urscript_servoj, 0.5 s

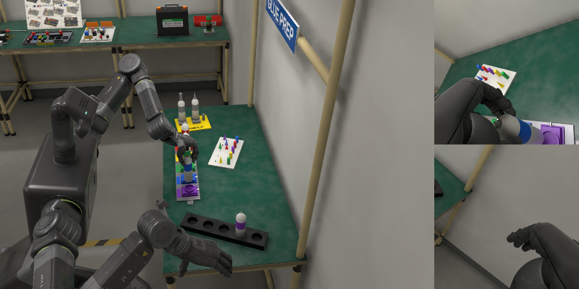R joints 127 81 -87 115 89 -83 29, 450 -368 1022, 0 0 -100, 100 9 0, 96, tips 15 -12 123, 21 106 124, 4 106 125, -13 107 122, -28 104 102. L joints 143 46 -125 133 76 -85 117, 433 220 912, 1 0 -100, -82 -57 0, 26, tips 16 -25 124, 24 -65 125, 6 -67 125, -10 -43 56, -22 -42 50. Torso joints 178. Base. Camera 418 -1005 1898, 8 80 -60, 99 -11 0
servoj([2.2187, 1.4119, -1.5121, 2.0019, 1.5472, -1.4552, 0.5128]) # right
rq_move(0) # right
set_thumb([0.015, -0.012, 0.123]) # right
set_index([0.021, 0.106, 0.124]) # right
set_middle([0.004, 0.106, 0.125]) # right
set_ring([-0.013, 0.107, 0.122]) # right
set_little([-0.028, 0.104, 0.102]) # right
servoj([2.4953, 0.7946, -2.1887, 2.3235, 1.3218, -1.4760, 2.0496]) # left
rq_move(186) # left
set_thumb([0.016, -0.025, 0.124]) # left
set_index([0.024, -0.065, 0.125]) # left
set_middle([0.006, -0.067, 0.125]) # left
set_ring([-0.010, -0.043, 0.056]) # left
set_little([-0.022, -0.042, 0.050]) # left
set_torso([0.178])
set_base([0.000, 0.000, 0.0000])

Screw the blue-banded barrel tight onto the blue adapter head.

servoj([2.2196, 1.4117, -1.5114, 2.0016, 1.5478, -1.4561, 0.5125]) # right
servoj([2.4583, 0.7537, -2.2552, 2.1800, 1.4939, -1.6789, 2.4516]) # left
rq_move(225) # left
set_thumb([0.017, -0.046, 0.118]) # left
set_index([0.022, -0.055, 0.122]) # left
set_middle([0.006, -0.056, 0.121]) # left
set_base([0.000, 0.000, -0.0002])
